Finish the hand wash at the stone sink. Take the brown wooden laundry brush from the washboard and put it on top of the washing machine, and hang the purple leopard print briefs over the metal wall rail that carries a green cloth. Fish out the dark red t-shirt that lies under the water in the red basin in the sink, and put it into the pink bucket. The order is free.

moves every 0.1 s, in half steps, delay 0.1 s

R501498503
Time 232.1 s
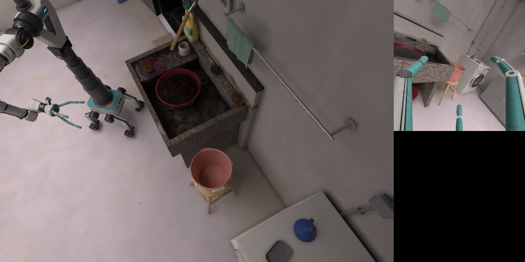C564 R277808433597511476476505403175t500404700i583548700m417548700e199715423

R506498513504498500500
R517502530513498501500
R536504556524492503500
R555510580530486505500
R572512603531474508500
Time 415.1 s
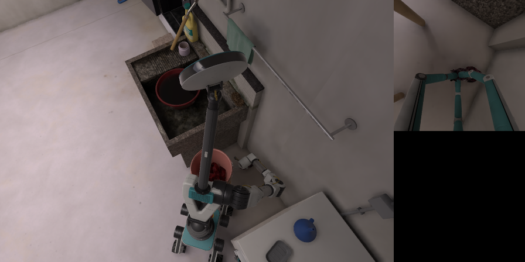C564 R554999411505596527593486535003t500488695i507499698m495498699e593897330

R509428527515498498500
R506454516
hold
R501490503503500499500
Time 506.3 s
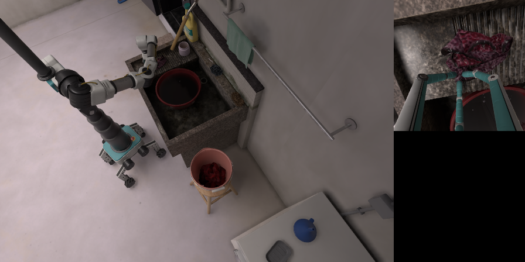C564 R377862564501600502598499478016t500486699i512507699m487508699e392776475

Rt500504500i496497500m503498500
R498506499t500505500i495497500m504497500
Rt500505500i495497500m504497500
Rt500504500i494496499m504497500
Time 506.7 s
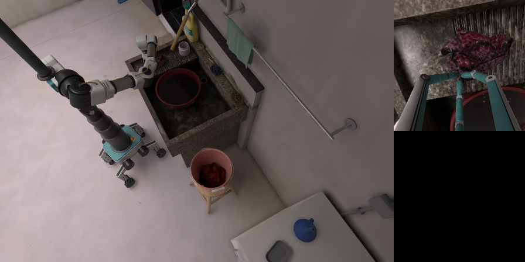C564 R377862564501600502598499478009t500490699i509506701m490506700e391776475

Rt500499500i493496499m505497500
R499506497i497498499
Rm501499500
R497504498t500514495i481489491m515491493
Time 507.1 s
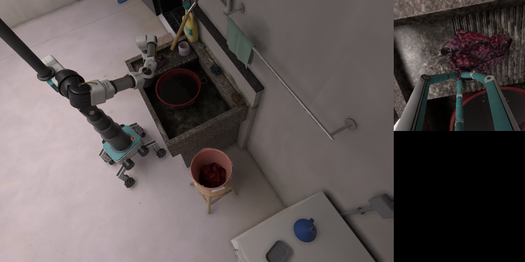C564 R377862564501600502598499478007t500489700i509505701m492504700e392776475

Rt500528487i464479479m533481481
Rt500540479i450471465m547473467
hold
hold
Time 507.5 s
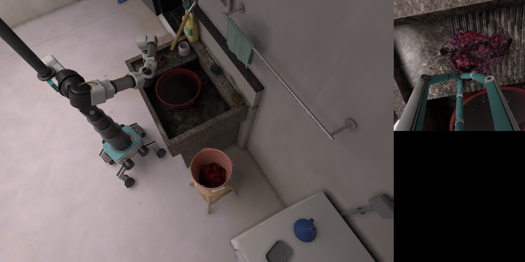C564 R377863564502600502597499478003t500492698i506505699m494505699e392776475

hold
R497486498
R497472498
R497456498
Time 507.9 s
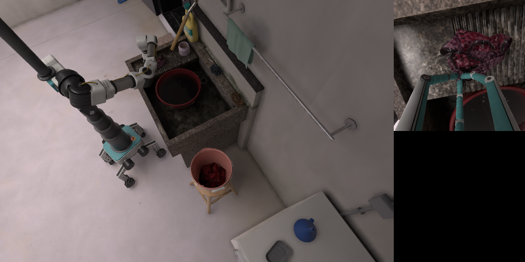C564 R377862563502600502597499478003t500492698i506505699m494505699e392775475

R497446498502500497500
R495432497507498493500
R493416493513496487500
R494400491518494483500
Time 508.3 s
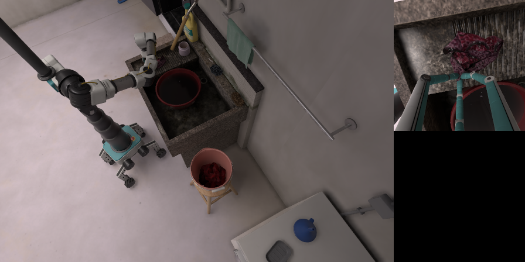C564 R377853563504600504598497478003t500492698i506505699m494505699e396772473

R493392488521494482500
R495390485522494481500
R497388482523496479500e541462465
R502390475524496477500
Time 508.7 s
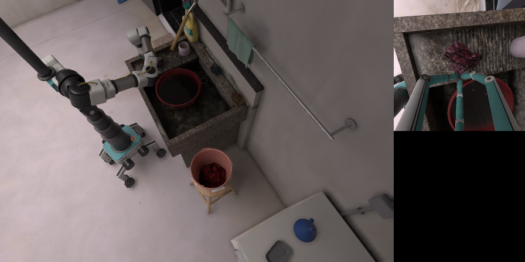C564 R377836562514598516598490481003t500492698i506505699m494505699e404765468

R509392468524496477500
R517396459523498479500
R523402453522498481500
R530406446522500481500
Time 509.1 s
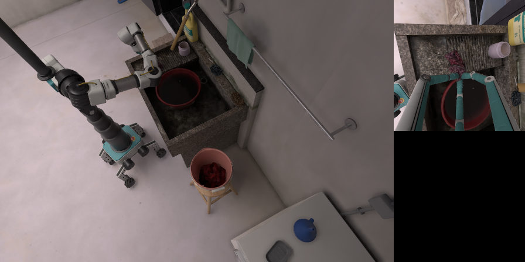C564 R380819558525592530596480480003t500492698i506505699m494505699e411758461

R535412442521500482500
R540416438521502482500
R540420433520502484500
R542422434518502483500
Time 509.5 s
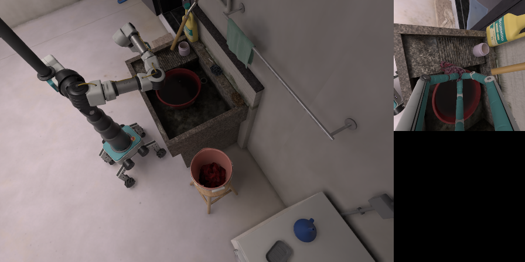C564 R387804549534585541594474477003t500492698i506505700m494505698e418752449

R542422434518502483500
R540426438518502483500
R537430443517502485500
R527446453513502487500
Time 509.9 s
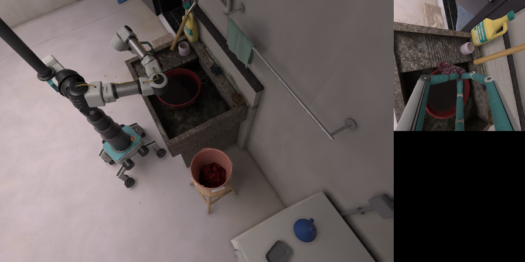C564 R394791539542577549591468473003t500492698i506505700m494505698e423746436

R519460467511502490500
R509476482
hold
hold
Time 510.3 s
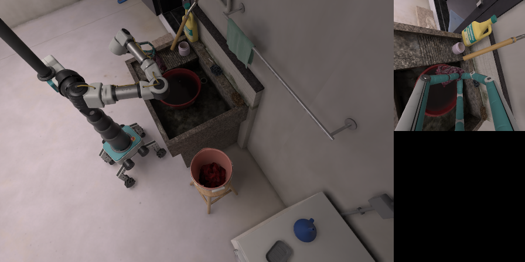C564 R398785534546571553589465470003t500493698i506505700m494505698e424744430

hold
hold
hold
hold
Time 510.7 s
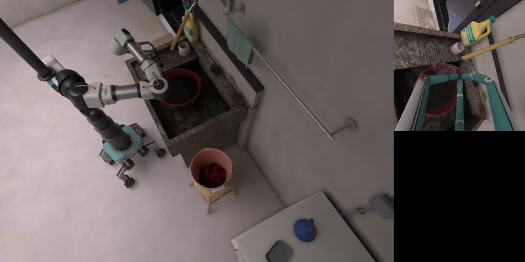C564 R398784534546571553589465470003t500493698i506505700m494505698e424744430

hold
hold
hold
hold
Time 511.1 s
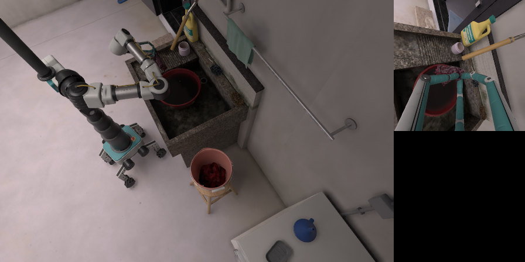C564 R398784534546571553589465470003t500493698i506505700m494505698e424744430

hold
hold
B498497500
B495491501
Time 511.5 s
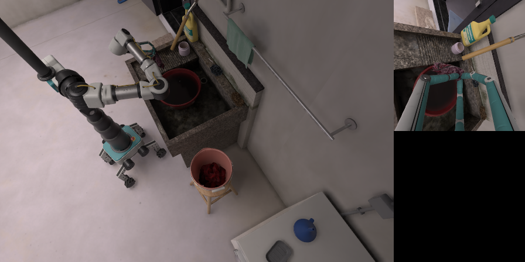C564 R398784534546571553589465470003t500493698i506505700m494505698e424744430

B491484502
B488477503
B485470503
B482464504
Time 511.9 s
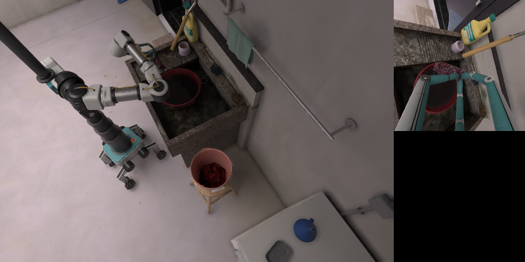C564 R400784527546571553589464471003t500493698i506505700m494505698e427744421

B478458505
B475454505
B473449506
B471445506
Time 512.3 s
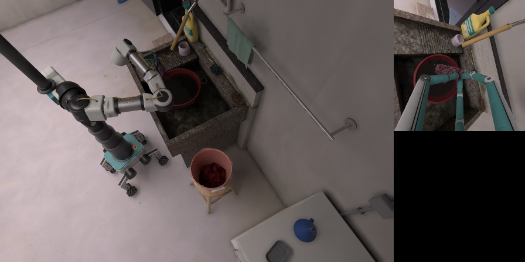C564 R405784510545571554589465472003t500493698i506505700m494505698e434744403

B469441507
B467438507
B466435507
B465433507
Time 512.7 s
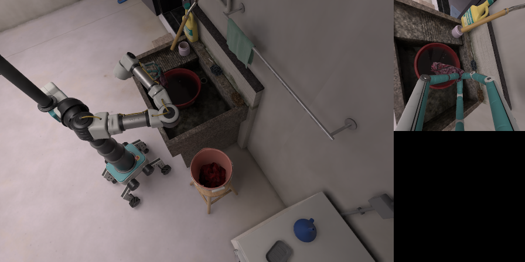C564 R412784486544571555590465474003t500493698i506505700m494505698e443744379

B464432508
B464431508
R496498500 B464432508
B465433507
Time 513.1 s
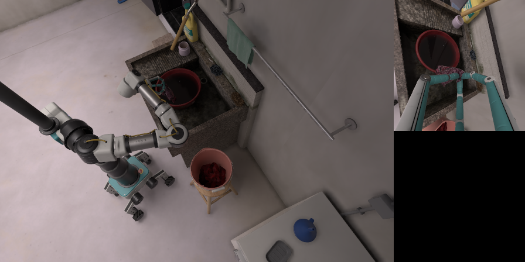C564 R421784458543571556590465476003t500493698i506505700m494505698e454744352

B466435507
B467437507
B469440507
B471444506
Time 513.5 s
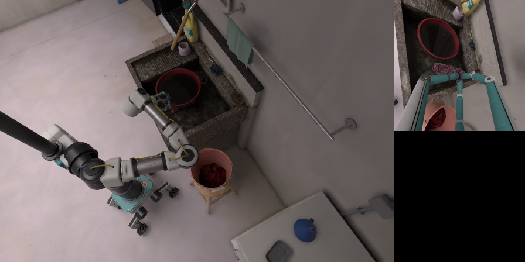C564 R430785432541571557591465478003t500493698i506505700m494505698e465744329

B473448506
B475453505
Rm546472469 B478458505
B481464504
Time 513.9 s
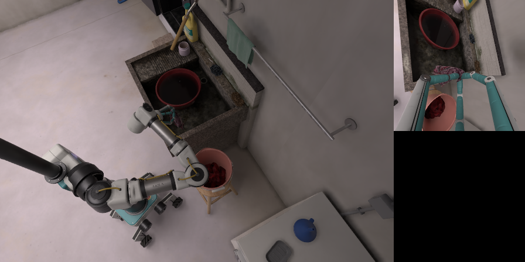C564 R437785412541571557591465479003t500493698i506505700m494505698e473744311

B484470503
B487477503
B491483502
B495490501
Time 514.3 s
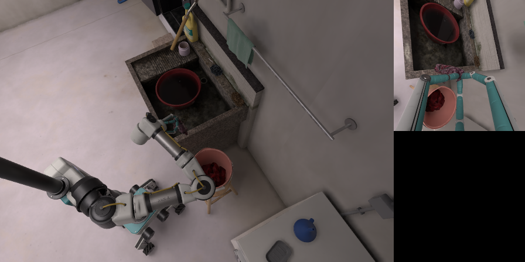C564 R441785401540571558591465480003t500492698i506505700m494505698e477744302

B498495500
B500494501
B501485502
B502474503
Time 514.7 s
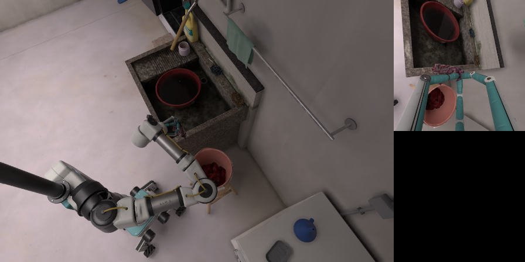C564 R442785400540571558591464480003t500492698i506505700m494505698e480744299

B503464503
B504455504
B504447505
B504442506
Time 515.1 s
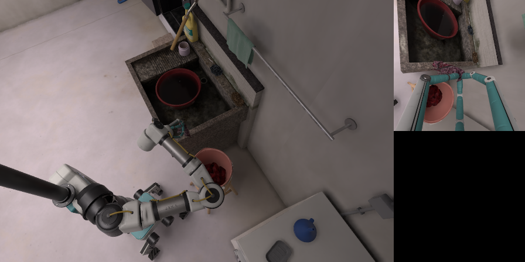C564 R454785392540571558591464481003t500492698i506505700m494505698e495744289

B505438506
B505434506
B505431507
B505430507
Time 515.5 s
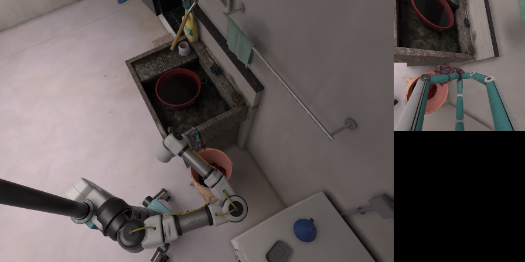C564 R474785379539571559592465483003t500492698i506505700m494505698e517744277

B506430507
B506431506
B505434506
B504440506
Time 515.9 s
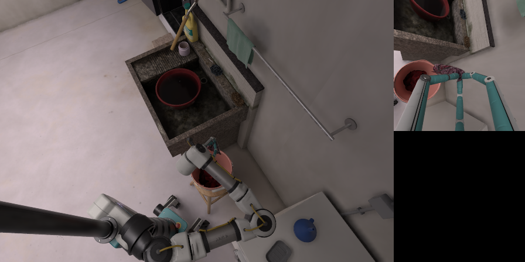C564 R497785365537571559592465484002t500492698i506505700m494505698e541744265

B504446505
B504453504
B503461504
B502471503
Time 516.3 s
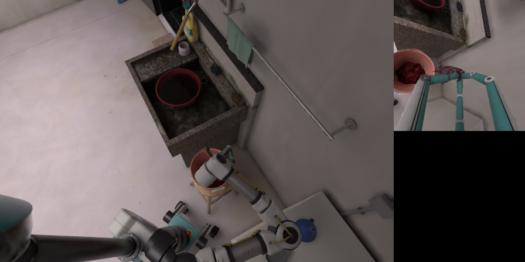C564 R514785355536571560593465486002t500492698i506505700m494505698e557744258

B501480502
B501490501
hold
hold
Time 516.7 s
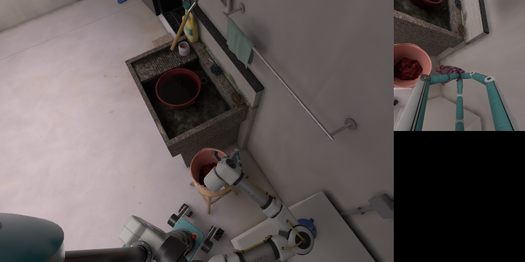C564 R519785352536571560593465486002t500492698i506505700m494505698e562744257

hold
hold
hold
R502498497 B500500500
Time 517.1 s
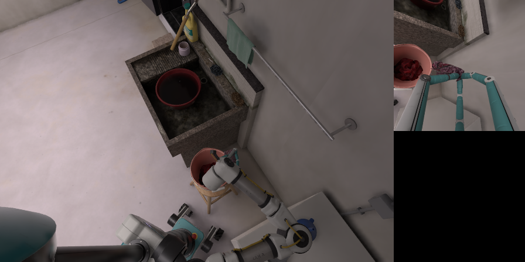C564 R518784353536571560592464486002t500492698i506505700m494505698e562744255

hold
hold
hold
hold
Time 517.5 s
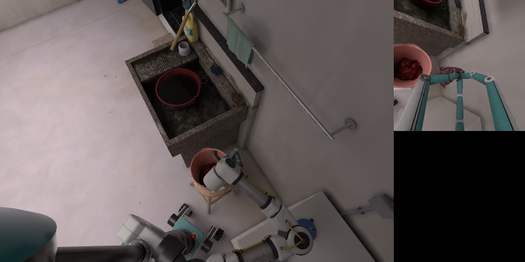C564 R519785352536571560593465486002t500492698i506505700m494505698e562744255

hold
hold
hold
hold
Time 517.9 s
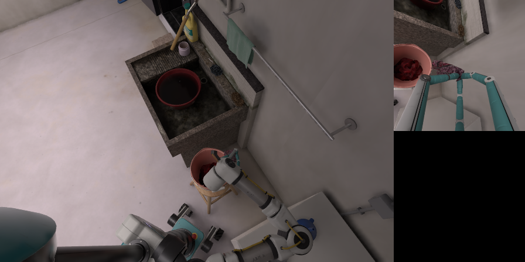C564 R519785352536571560593465486002t500492698i506505700m494505698e562744255

hold
hold
hold
hold
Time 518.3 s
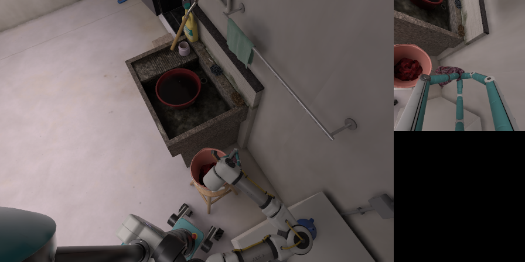C564 R519785352536571560593465486002t500492698i506505700m494505698e562744255

hold
hold
hold
hold
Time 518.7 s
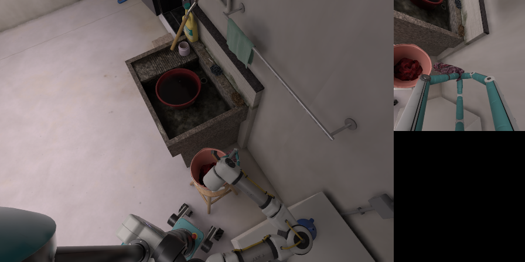C564 R519785352536571560593465486002t500492698i506505700m494505698e562744255

hold
hold
hold
hold
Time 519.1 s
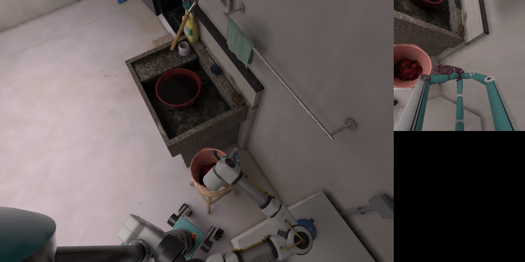C564 R519785352536571560593465486002t500492698i506505700m494505698e562744255

hold
hold
hold
hold
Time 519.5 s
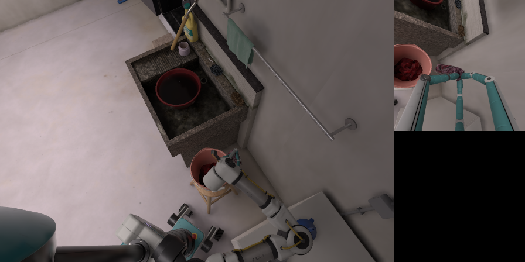C564 R519785352536571560593465486002t500492698i506505700m494505698e562744255

hold
hold
hold
hold
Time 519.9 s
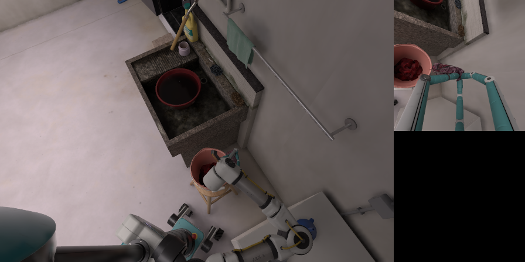C564 R519785352536571560593465486002t500492698i506505700m494505698e562744255

hold
hold
hold
hold
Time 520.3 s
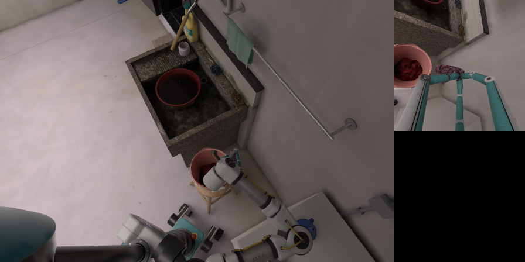C564 R519785352536571560593465486002t500492698i506505700m494505698e562744255

hold
hold
hold
hold
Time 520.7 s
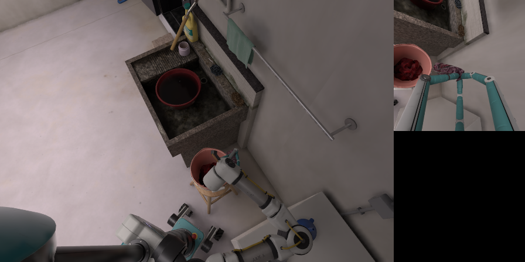C564 R519785352536571560593465486002t500492698i506505700m494505698e562744255

hold
hold
hold
hold
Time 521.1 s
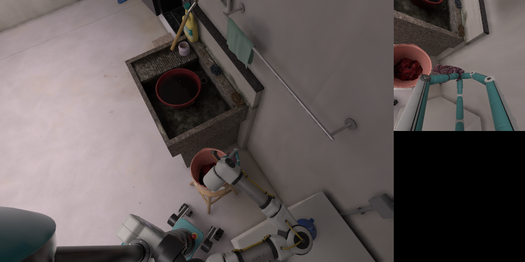C564 R519785352536571560593465486002t500492698i506505700m494505698e562744255

R508474510504500498500
R519448522508502495500
R536414540512504493500
R544392550513504491500
